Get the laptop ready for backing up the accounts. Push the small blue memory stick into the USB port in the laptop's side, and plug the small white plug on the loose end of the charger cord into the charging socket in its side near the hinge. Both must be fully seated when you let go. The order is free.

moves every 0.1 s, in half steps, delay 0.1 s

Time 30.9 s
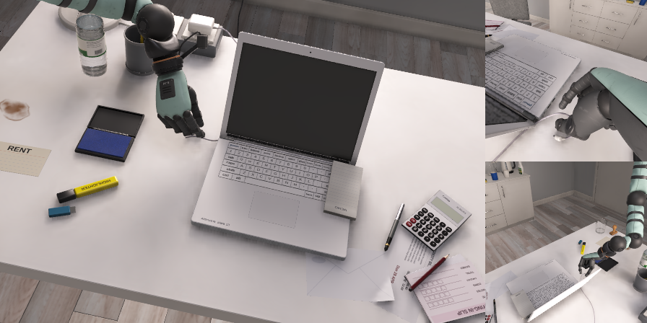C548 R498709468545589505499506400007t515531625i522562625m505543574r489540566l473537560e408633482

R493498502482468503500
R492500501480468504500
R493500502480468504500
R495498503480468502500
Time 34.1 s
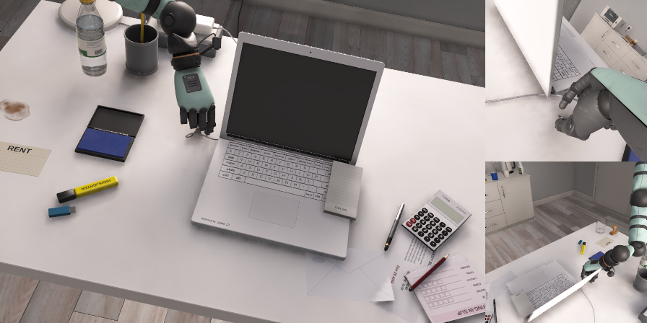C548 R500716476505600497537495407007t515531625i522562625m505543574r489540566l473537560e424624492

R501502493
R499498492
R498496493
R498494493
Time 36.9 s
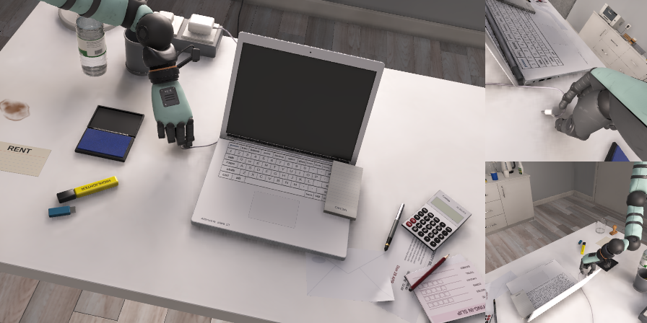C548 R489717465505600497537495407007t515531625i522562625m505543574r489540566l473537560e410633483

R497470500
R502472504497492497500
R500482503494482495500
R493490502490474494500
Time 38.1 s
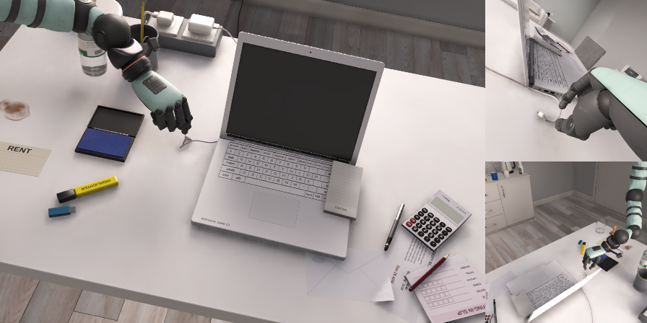C548 R487709466524596485576472442007t515531625i522562625m505543574r489540566l473537560e384639471

R494498500488468490500
R494498500487468491500
R494498500488470492500
R496498502492476494500
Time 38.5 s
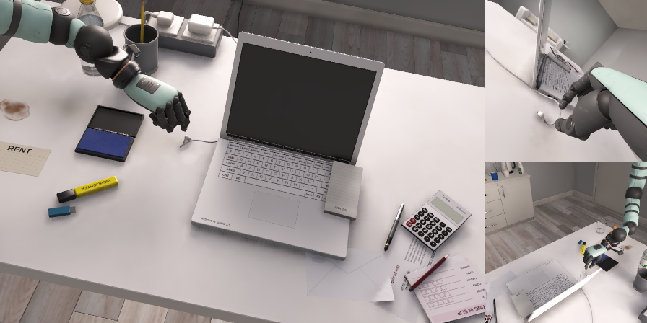C548 R486708466534592482585462465007t515531625i522562625m505543574r489540566l473537560e375639466

R497498500495482493500
hold
hold
R500500500500500500500
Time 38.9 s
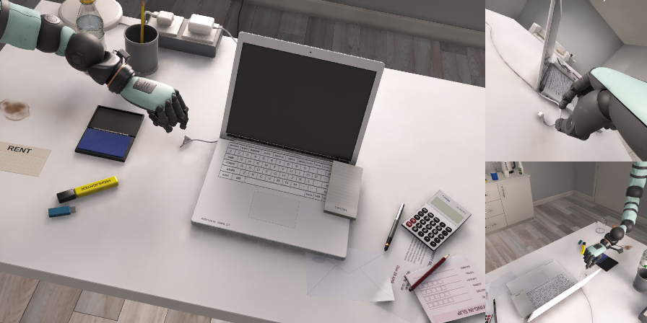C548 R486708466539590483587458476007t515531625i522562625m505543574r489540566l473537560e370638465

hold
hold
hold
hold
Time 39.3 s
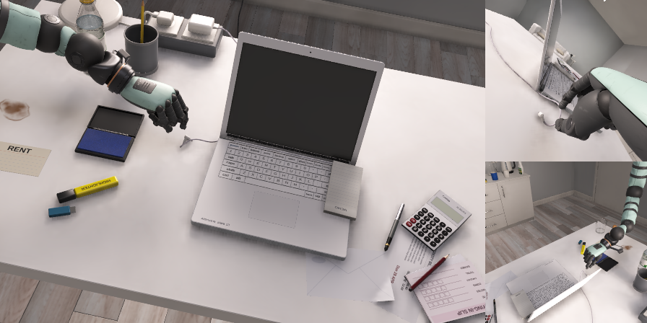C548 R485708466539590483587458476007t515531625i522562625m505543574r489540566l473537560e370638465

R501500498504504501500t500502500
R504500498510510501500t500506500i500496500
R508498497518516500500
R510498495523520501500t500505500i499496500
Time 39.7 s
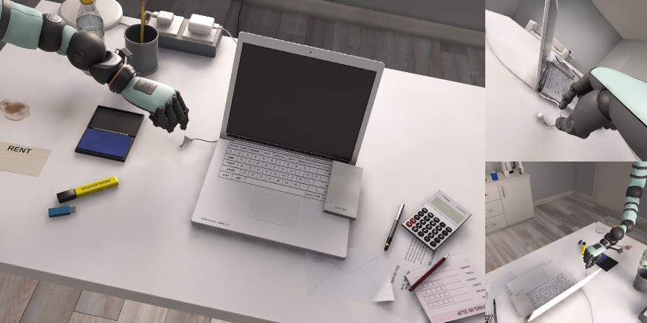C548 R486708466538591486586459469002t515535625i522560625m505543574r489540566l473537560e370638465

R511500493524522502500t500505500i499496500
R511500493526524501500t500505500i500496500
R509500492526524501500t500505500i499495500
R508500494526524501500i499495500
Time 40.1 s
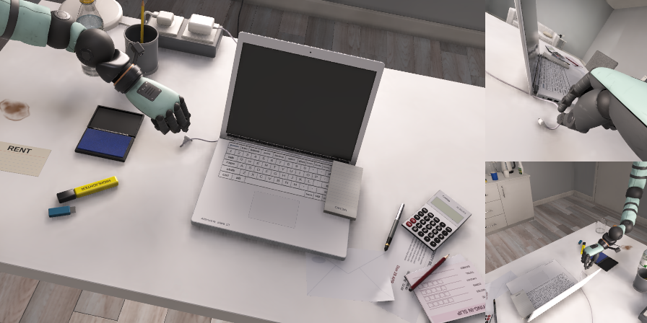C548 R488708465536593498579468448000t515540625i521556625m505543574r489540566l473537560e373638467

R511500493526524501500i499495500
R509500492524524502500t501504498i500496498l500500499
R508500494524524502500t501508497i500493497m500500497r500500498l500500498
R510500495526524501500t501506498i500495498r500500497l500500497
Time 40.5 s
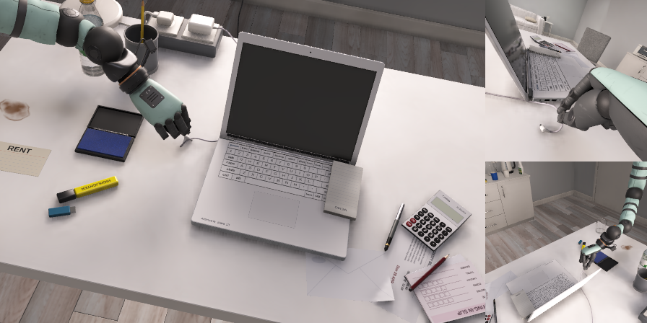C548 R490708464536593509568481429000t515542625i521552626m505543574r489540566l473537559e377639468

R508502494526524501500m500500497r500500497
R509502492526522501500m500500497r500500497l500501498
R510500495526522501500r500501498
R508500494524522502500m500500498l500501499
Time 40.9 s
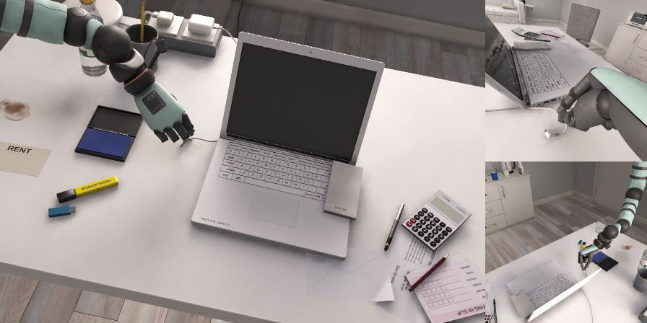C548 R492708463538590521554497416000t514543624i521552626m505543570r489540562l473538556e379639469

R507504495521520503500r500501499l500500499
R505510494517516501500l500500499
R504516495510510501500i500496498
R501518496
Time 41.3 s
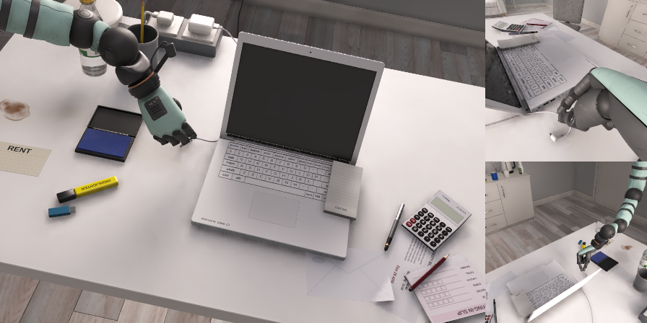C548 R494709462541587529542510410000t514543624i521552626m505543568r488541561l473538555e382639469

R498520496
R495520496t501507498i499494498m500501499
R494518495r500500499l500501499
R493516496m500500498
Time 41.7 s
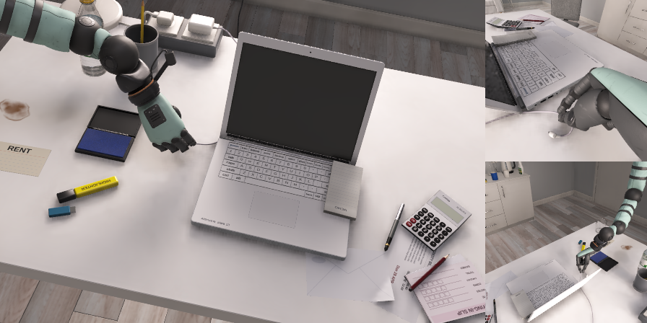C548 R493713461541587529541511409000t514544624i521552625m505544568r488541561l473538555e383639469

R491516495
R491514495m500500499
R492512494r500501499
R491512495
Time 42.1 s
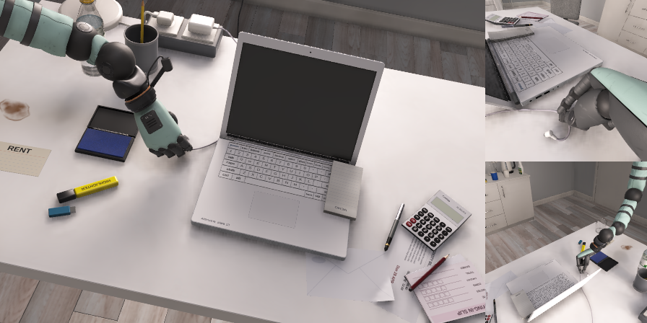C548 R492717460541587529541511410000t514544624i521552626m505544566r488541560l472539554e383639469

R494508498
hold
hold
hold
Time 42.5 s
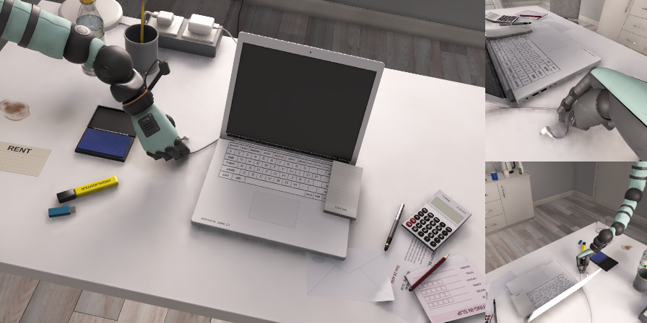C548 R491718460541587529541511410000t514544624i521552626m505544566r488542559l472539554e382639469

hold
hold
hold
R500494500t502504499i500495498r500499501
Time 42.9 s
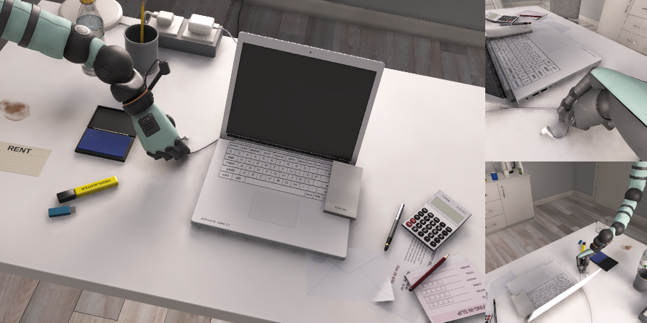C548 R491718460541587529541511410000t514544624i521552626m505544566r488542559l472539554e382639469

R500490500t502497500i500501499m500500503r500499503l500499502
R500488500t502490500i501508500m500500506r500498506l500499504
R500486500499498502500t501488500i501510500m500499507r500499506l500499505
R499484504494496508500l500499504
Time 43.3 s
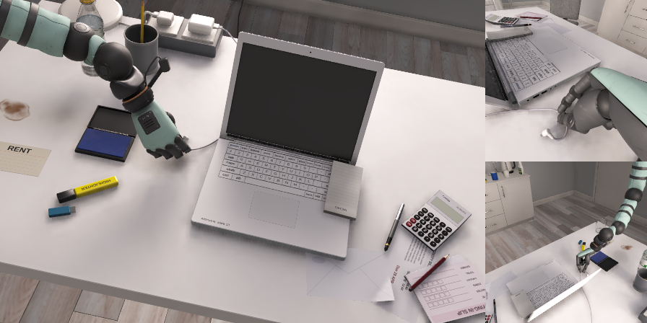C548 R491716460541587529541511410000t515538624i521556625m505544571r489540563l473538557e382639469

R499486507488494514500
R501486511483492517500
R500486513480490520500
R498488514479488524500
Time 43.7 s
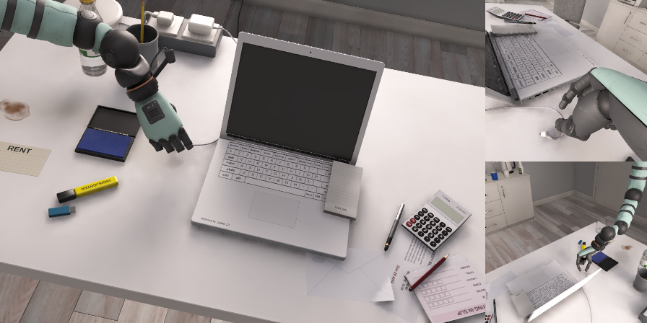C548 R490713461530593522545506411006t515531624i522562625m505543574r489540566l473537560e384639470

R498488514479488524500
R500488516478488523500
R497488516478488523500
R500488516481490523500
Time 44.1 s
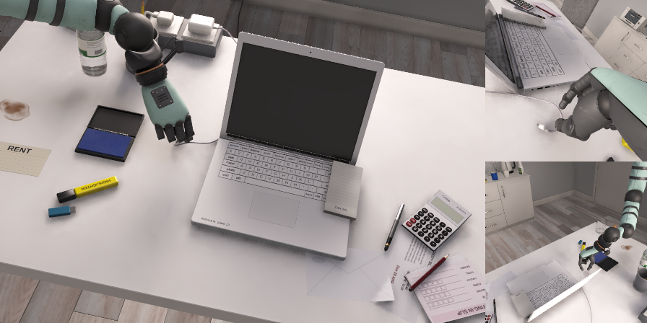C548 R489710464512599508553500415006t515531624i522562625m505543574r489540566l473537560e393638473

R498490514482490521500
R499492510486492517500
R498494506490494512500
R497498503494498508500
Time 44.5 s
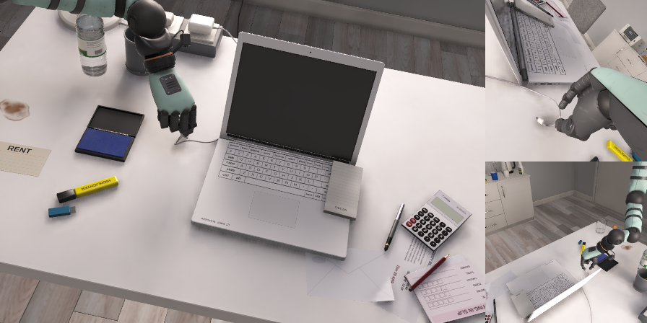C548 R488708466498600496558498419006t515531624i522562625m505543574r489540566l473537560e402636478

R499500502
R502500501500500500500
R501500498
hold
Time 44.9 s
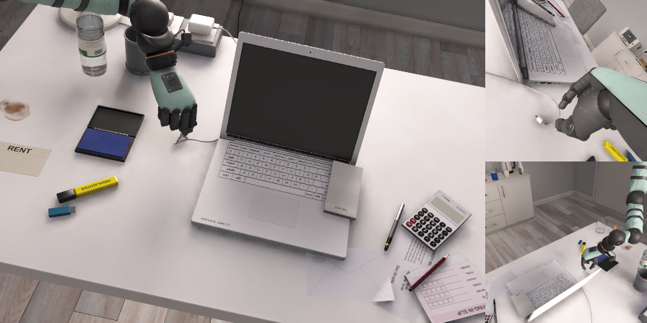C548 R488708467496600494559498419006t515531624i522562625m505543574r489540566l473537560e404635480

hold
hold
hold
hold
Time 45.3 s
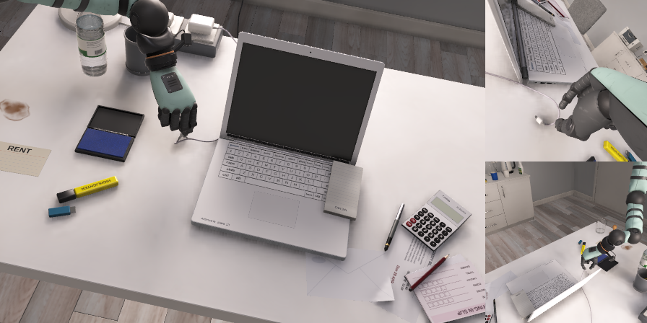C548 R488708466496600494559498419006t515531624i522562625m505543574r489540566l473537560e404635480

R499500504504502495500t500499500i500501500
R498502509509504489500t500495500i500504500
R495504515515506486500t500492500i501508500
R496506517517508483500t500491500i501509500
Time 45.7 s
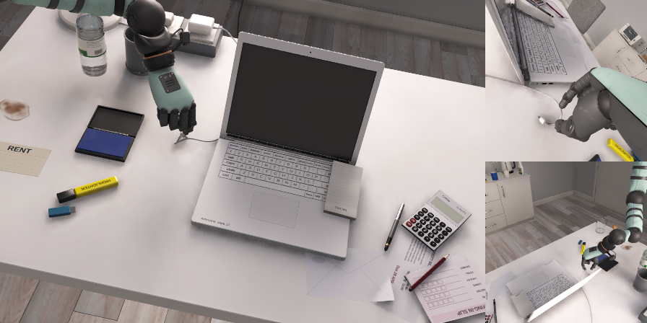C548 R488708468501600499557499418010t515528624i522565625m505543574r489540566l473537560e401636479

R497508516517508483500
R498512512513506488500
R502518504508504494500
R504520498504502495500
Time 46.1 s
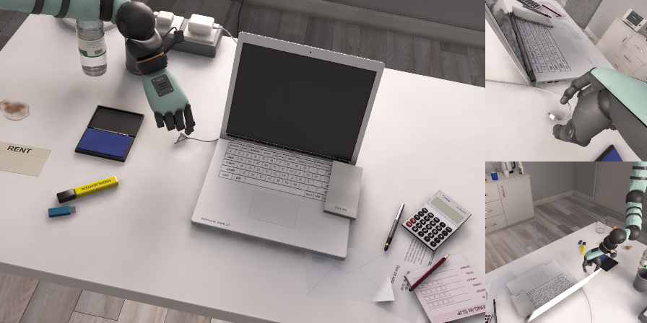C548 R488711471511599509553502415021t515521624i523572625m505543574r489540566l473537560e395637476

R506518492
R506514490500500500500
R509510492
R508510491
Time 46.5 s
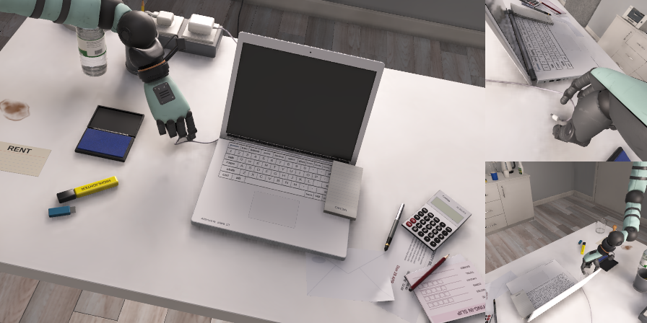C548 R489714470512599510552502415022t515521624i523573625m505543574r489540566l473537560e395637475

R506510490
R509510489
R508510491
R508508491
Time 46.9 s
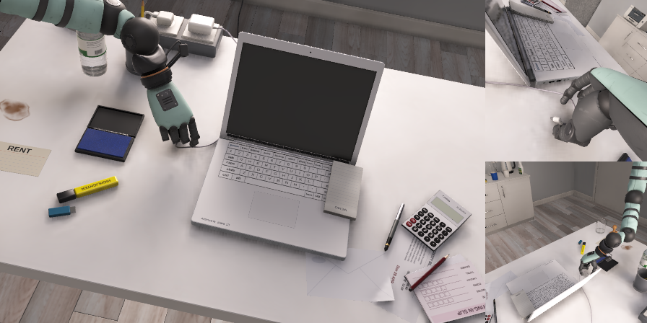C548 R491717468512599510552502415022t515521624i523573625m505543574r489540566l473537560e397637475

hold
hold
R500500500
hold
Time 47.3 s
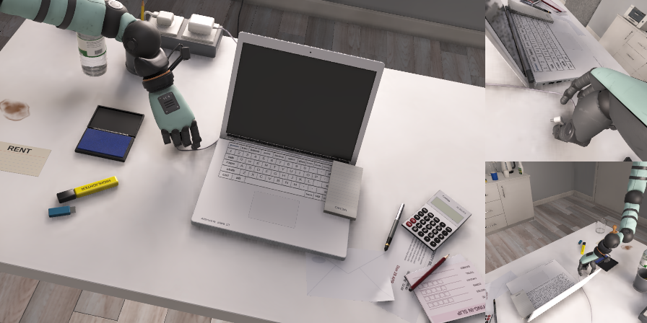C548 R492717467512599510552502415022t515521624i523573625m505543574r489540566l473537560e397637475

hold
hold
hold
R501500498t500503500i500498500
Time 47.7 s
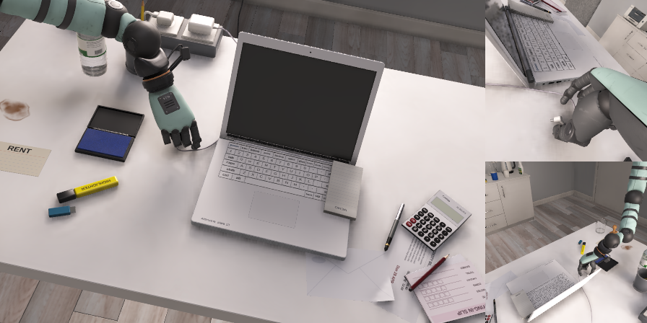C548 R492717467512599510552502415022t515521624i523573625m505543574r489540566l473537560e397637475

R503502497i500499500
Rt501507499i500495499m500500499r500500499l500500498
Rt500501500i500499500m500501500r500500501l500500499
Rt500501500i500499500r500499500
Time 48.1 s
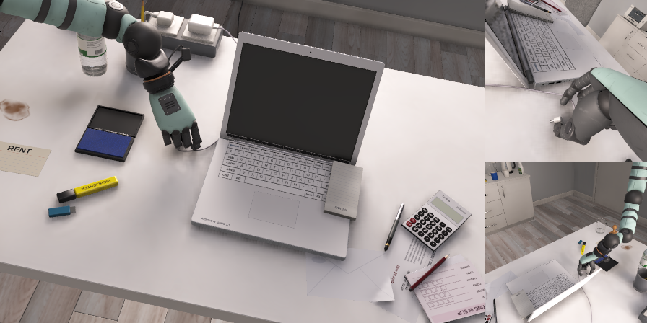C548 R492718466512599510552502415015t515526624i522569625m505543573r489540565l473538559e398637475

Rt500505499i499495499m500500499r500500499l500500499
Rt500499500i500501500m500500501r500500499l500500501
Rt500497501i500501501r500500501
Rt500496501m500500501r500500501
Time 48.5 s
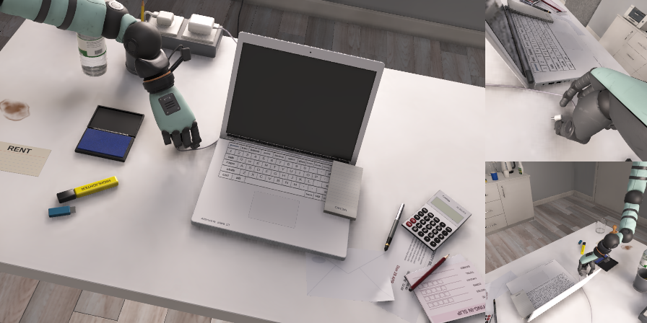C548 R492718466512599510552502415014t515527624i522568625m505544574r489540565l473537559e398637475

hold
hold
hold
R503498503497498497500t500503500i500497500
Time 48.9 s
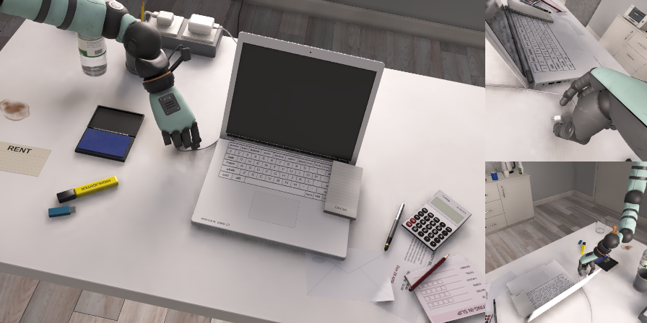C548 R492718466512599510552502415017t515524625i522569626m505544574r489540566l473537560e398637475

R503498505493496496500t500506500i499494500
R499498507488492492500t500506500
R498498509483490489500t500505500i499494500
R492500509480488486500t500504500i499494500
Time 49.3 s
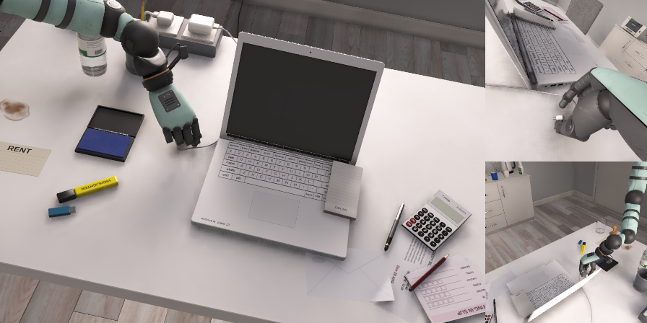C548 R492717467516599504556494417009t515529625i522564626m505544574r489540566l473537560e397637476

R494500510478486486500t500505500i500494500
R494500508479486487500t500505500i499493500
R496500507485488490500t500505500i499493500
R497500503492494494500t500505500i499493500
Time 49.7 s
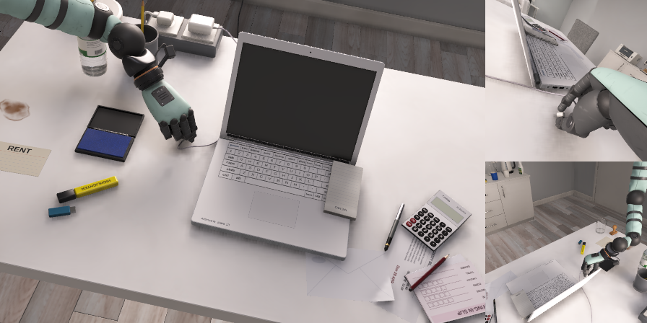C548 R491717469526596491562476426000t515535625i521556626m505544574r489540566l473537560e395637476

Rt500501500i500496499
R500502500t500505498i499492497m500500499r500500499l500500499
Rt501511496i499490495m500500497r500500497l500500498
Rt502516494i499490495l500500497
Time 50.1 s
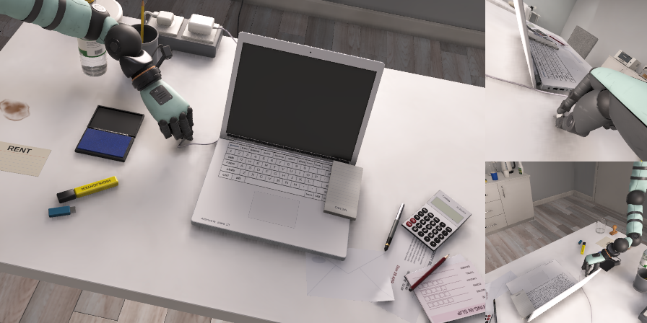C548 R491717469528595490563473427000t514534625i521552626m505544574r489540566l473538559e394637477

Rt502515495m500500497r500500497
Rt503512496m500500497r500500497l500500498
Rt504510497i499488495m500500497l500500498
Rm500500497r500500497l500500498
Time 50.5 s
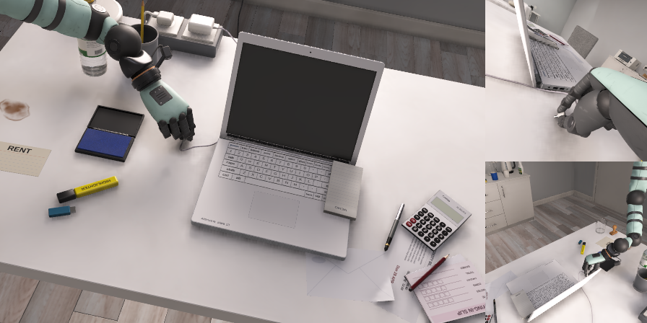C548 R491717469528595490563474427000t513538624i521553626m505544570r489540561l473538556e394637477

R500498500499498502500t504509498i499489496m500500497l500500498
R498494499500496503500t504508498i499490496m500500497r500501497l500501498
R495494496503490508500t504508498i499491497m500500497l500501498
R491498495505482512500t503507498i499492497m500500497r500501498l500501498
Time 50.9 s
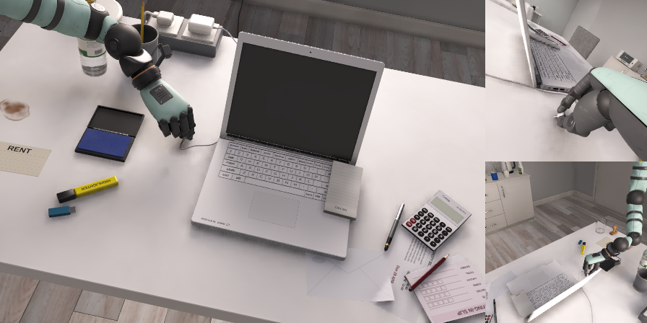C548 R491716469527596491565475429000t514537624i521553626m505544566r488541558l473538553e393637476

R491500495505478515500t503507498m500501498r500501499
R490500494506476518500r500502499l500501499
R491498492506474518500m500501500r500501500
R491500492507472516500i499493497m500500501l500501500
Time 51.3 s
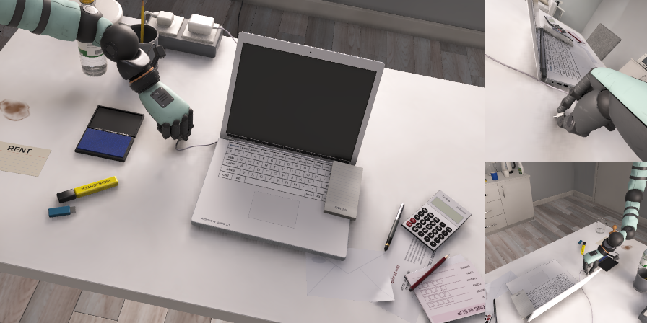C548 R489716468515599498579487440000t514536624i521553626m505545563r488542557l472539552e387638471

R491500495507474516500t503507498
R491498495505480515500r500500501l500500501
R494502498504484511500m500500501
R497506497503490505500
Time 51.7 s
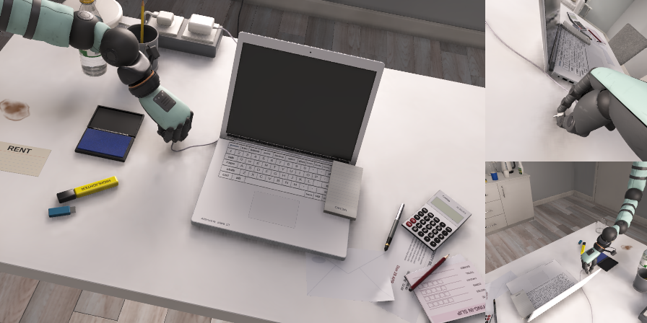C548 R486716467503600504589499455000t514537624i521554626m505545564r488542557l472540552e382639469

R498506499503496503500
hold
hold
Rt503505499i500494498
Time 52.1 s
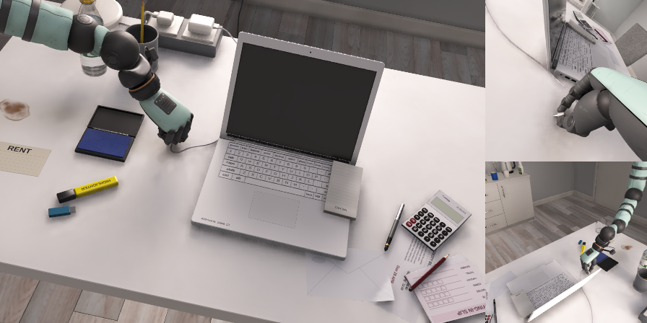C548 R486717467501600506591501458000t514537624i521554626m505545565r488543558l472540552e382639469

Rt501502500i500498500
Rt500499500i500501500
hold
Ri500501499
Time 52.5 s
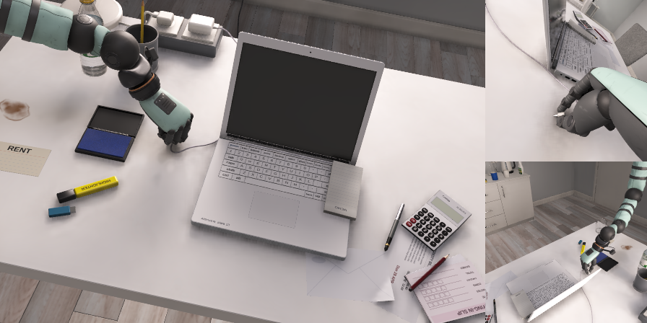C548 R486717467501600506591501457000t514536625i521555626m505545565r488543558l472540552e382639469

Rt500499500
Rt500497500i500503500
Rt500495500i500507500m500499503r500499502l500499502
Rt501496500i501505500m500499505r500499505l500499504
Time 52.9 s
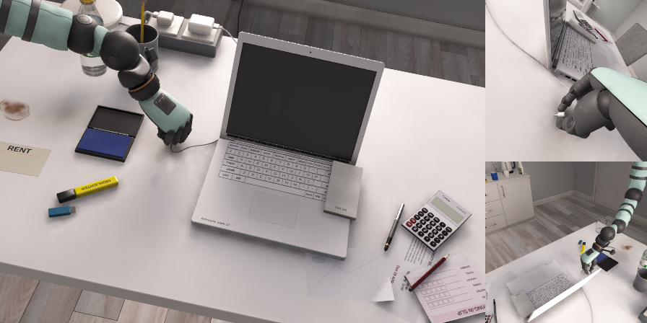C548 R485717467501600506590502457002t514533624i521557626m505545565r488542558l472539553e382639469

Rt501499500m500500506r500498506l500499505
Rm500500505r500499505l500499504
Rt500501500m500500504r500499503l500499503
Rr500500502
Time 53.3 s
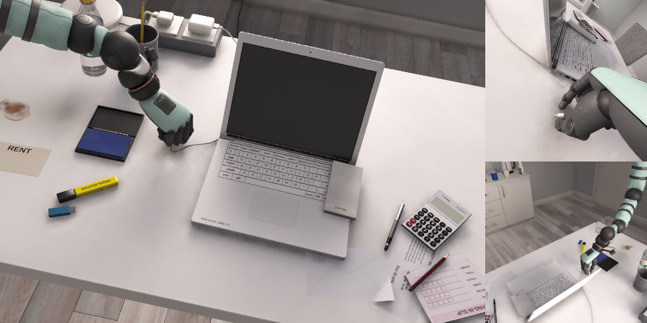C548 R486717467501600506590502457006t515531624i522562626m505544572r489540564l473538558e382639469

R500500500498494496500
R500500500497488492500m500500501r500500501
R497500500495482488500i500499500
R499498502493476484500
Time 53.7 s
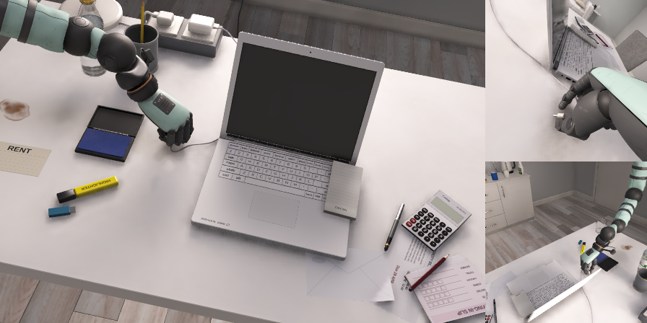C548 R486717467505600504593497463006t515532624i522562626m505544574r489540566l473537559e381639469

R496500502492474482500
R496500502492474482500
R496500502492474482500
R497500500494476482500
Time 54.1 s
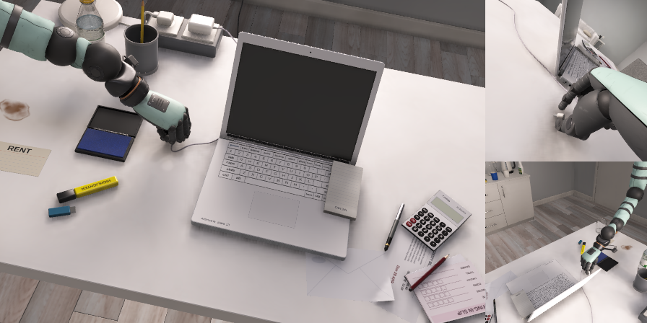C548 R486717467517598500597483483005t515532624i522561626m505544574r489540566l473537559e375639468

R497500500496480486500
R497498500498486490500
hold
hold
